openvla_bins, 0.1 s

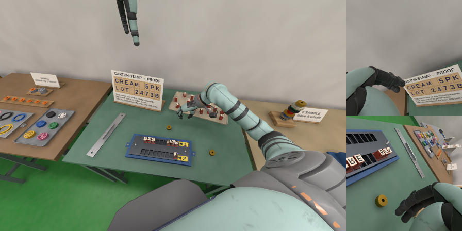R 62 6 601, -4 53 85, -100 -6 -1, 26, tips 13 20 104, 20 58 105, 6 59 106. L -105 -207 295, -3 63 78, 39 72 -57, 81, tips 13 10 103, 20 -89 104, 5 -89 105. Base. Head -23 47. Camera 570, 3 -63 -77

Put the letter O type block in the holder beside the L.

132 117 136 125 149 154 83 128 128 128 128 128 128 128 128 128 128 128 128 128 128 128 255 128 128 128 128 128 128 128 128 128 128 128 128 128 128
